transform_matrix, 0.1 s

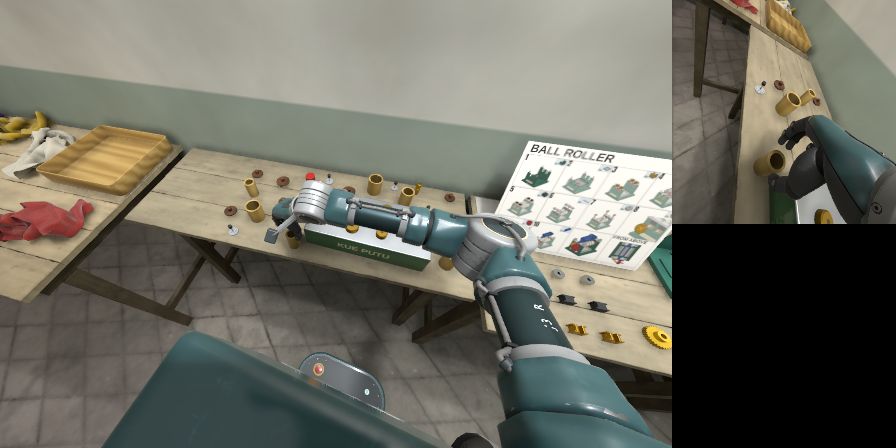R 399 275 79, 0 1 -100, 37 93 1, 46, tips 15 16 124, 24 77 125, 6 77 125, -10 40 66, -21 39 60. Base. Camera 121 26 618, 53 21 -82, 36 -93 0
matrix: -0.931 0.366 0.001 0.399 0.366 0.931 0.005 0.275 0.001 0.005 -1.000 0.079; gripper: 0.046; thumb: 0.015 0.016 0.124; index: 0.024 0.077 0.125; middle: 0.006 0.077 0.125; ring: -0.010 0.040 0.066; little: -0.021 0.039 0.060
base: 0.000 0.000 0.000

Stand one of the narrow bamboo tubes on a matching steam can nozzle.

matrix: -0.929 0.370 0.001 0.398 0.370 0.929 0.006 0.273 0.002 0.006 -1.000 0.061; gripper: 0.036; thumb: 0.015 0.021 0.124; index: 0.024 0.073 0.125; middle: 0.006 0.072 0.125
